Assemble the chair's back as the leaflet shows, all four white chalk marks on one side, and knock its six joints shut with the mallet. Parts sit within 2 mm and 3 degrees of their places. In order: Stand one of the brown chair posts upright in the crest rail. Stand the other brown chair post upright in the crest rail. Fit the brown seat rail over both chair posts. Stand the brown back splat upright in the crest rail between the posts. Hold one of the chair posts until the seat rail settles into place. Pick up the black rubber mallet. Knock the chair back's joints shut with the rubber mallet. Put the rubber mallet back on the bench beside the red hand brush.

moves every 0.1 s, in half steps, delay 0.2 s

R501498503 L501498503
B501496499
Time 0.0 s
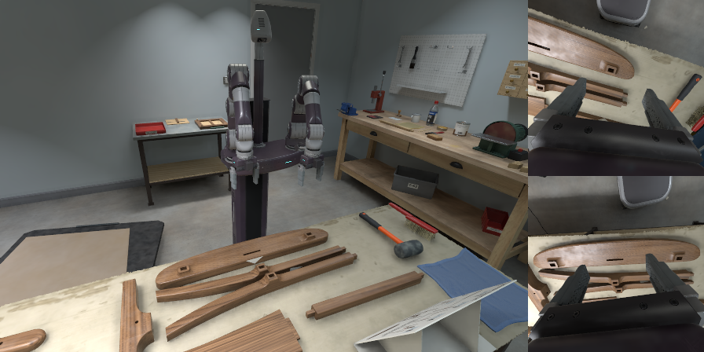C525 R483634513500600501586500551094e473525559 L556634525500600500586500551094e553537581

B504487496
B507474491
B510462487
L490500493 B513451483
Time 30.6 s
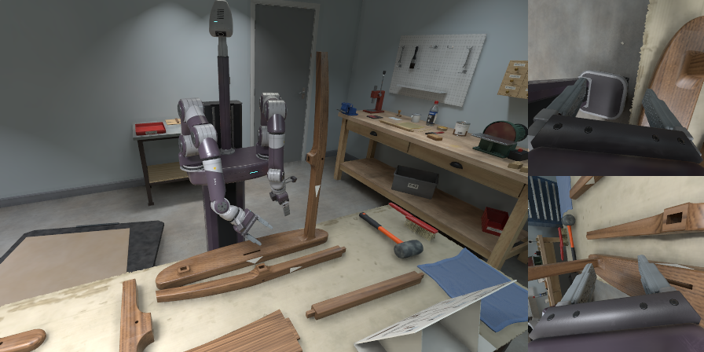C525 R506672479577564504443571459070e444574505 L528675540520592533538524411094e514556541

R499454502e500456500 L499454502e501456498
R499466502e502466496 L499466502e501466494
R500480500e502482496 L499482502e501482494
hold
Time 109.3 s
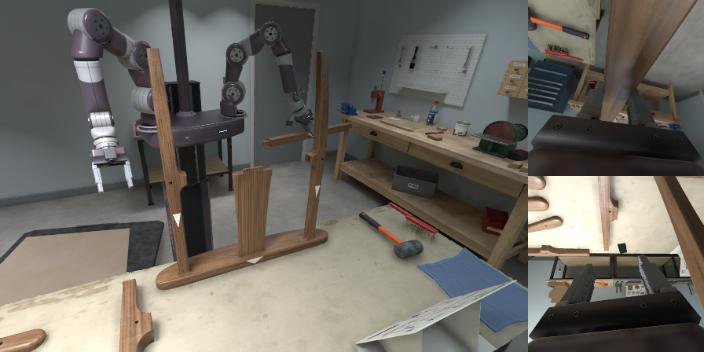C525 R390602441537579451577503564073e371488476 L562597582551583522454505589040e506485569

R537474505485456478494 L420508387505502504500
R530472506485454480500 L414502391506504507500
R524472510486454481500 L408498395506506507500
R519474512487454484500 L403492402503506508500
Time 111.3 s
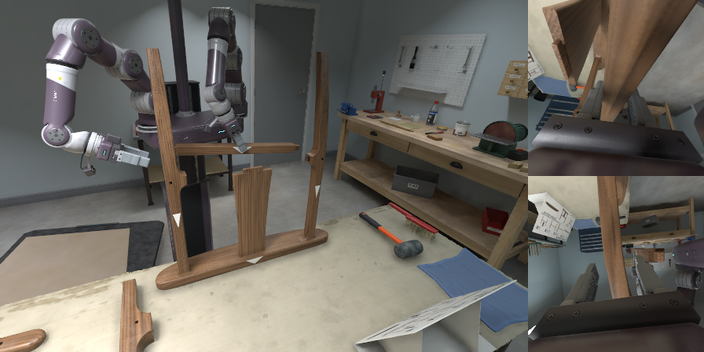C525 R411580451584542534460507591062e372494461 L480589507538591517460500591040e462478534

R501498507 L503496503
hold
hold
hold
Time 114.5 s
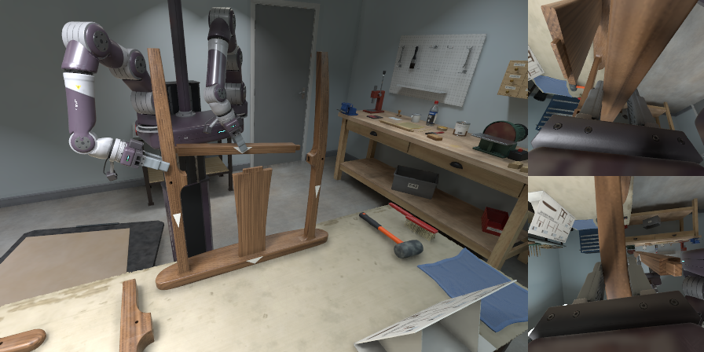C525 R424586455584543533461507592040e380496459 L481589507538591517460500592040e462478534

R483482499502500494500
R476482496503500493500 L499496502
R471484492503500493500 L498496488497500501500
R472488490505500493500 L497496471
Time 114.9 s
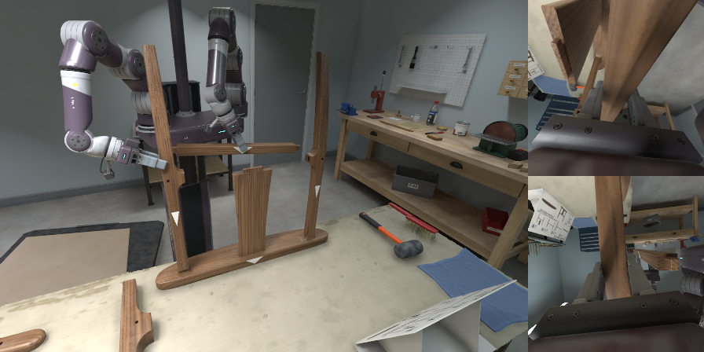C525 R421583454586540533461508592040e377496459 L481589507538591517460500592040e462478534

R473494491505500493500 L497494455498500504500
R473496493503500493500 L500496445498500506500
R474496495502500494500 L505496443
R477496497502500494500 L508496445497502503500
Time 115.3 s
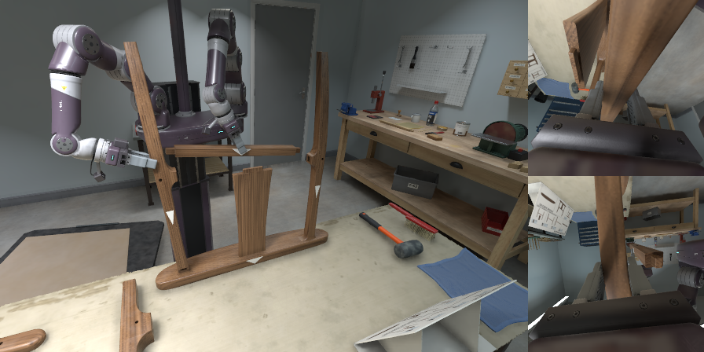C525 R415582451588534534461508592040e372499458 L480589498536592516459500591040e463480530

R487496501 L514498447
R497496503 L518500449
R501496503502500501500 L519500456
L516498468
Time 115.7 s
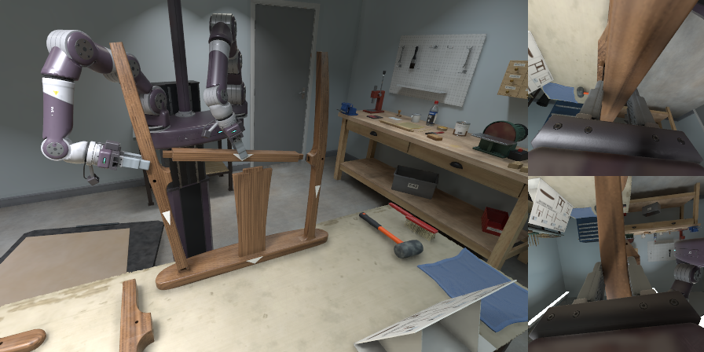C525 R411582450588532534461508592040e370501457 L483589485535593515460500592040e465485524

L509498484
hold
hold
L499494506
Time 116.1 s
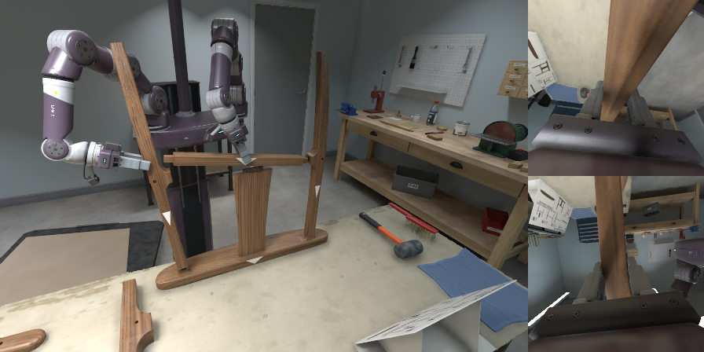C525 R412583449588532534461508592040e370501457 L485590480535593515460500592040e466487521

R499494506
hold
hold
L500496504
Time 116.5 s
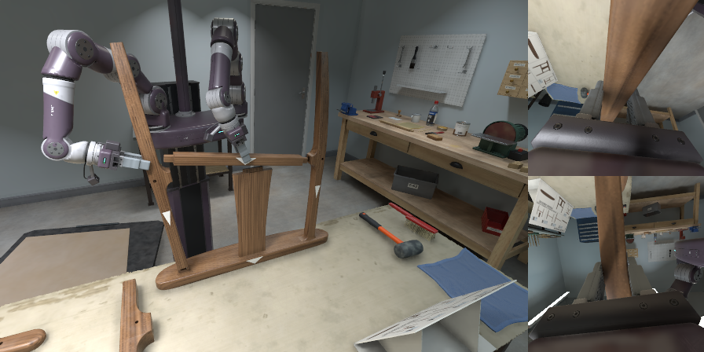C525 R412582450588532534462508592040e370501457 L485590480535593514460501592040e466487521

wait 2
L501496507
L507498509
L511498509
L511498509
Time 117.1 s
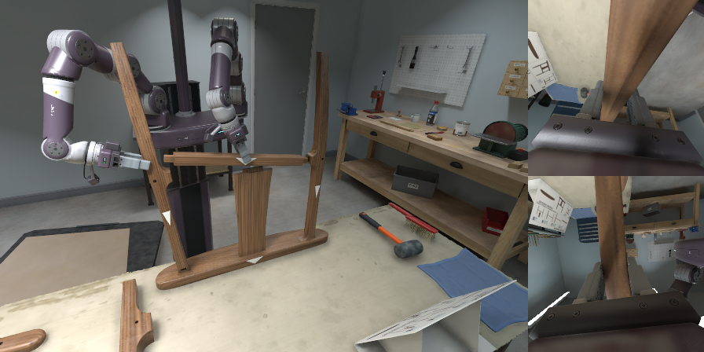C525 R412582450588532534461508592040e370501457 L486590481535593514460501592040e466487521

L509498508501498498500
R498494504504500500500 L509500508
L509500508501500498500
L511502509
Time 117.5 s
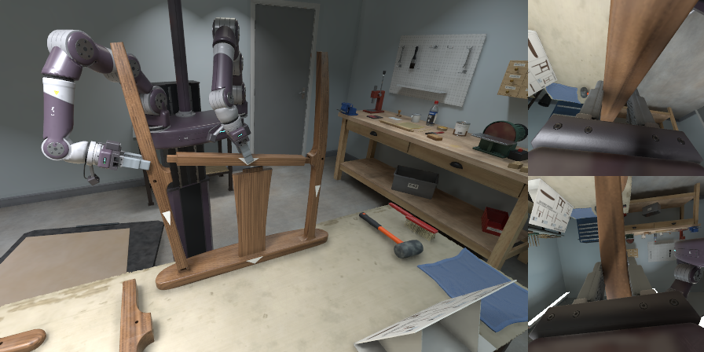C525 R412582450588532534461508592040e370501457 L488590481535592515460501591040e467487521

L511502509501500498500
L509502508
L509500508501500498500
L509500508
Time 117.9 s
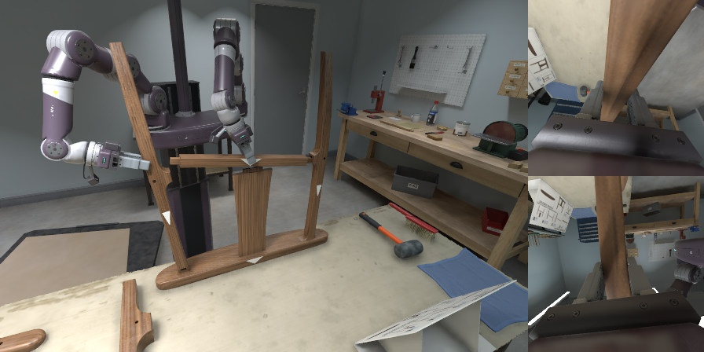C525 R412582449589532534462508592040e370501457 L490592482536592516460500592040e468488520

L509500508499500497500
L511500509
L510498511
L510498511
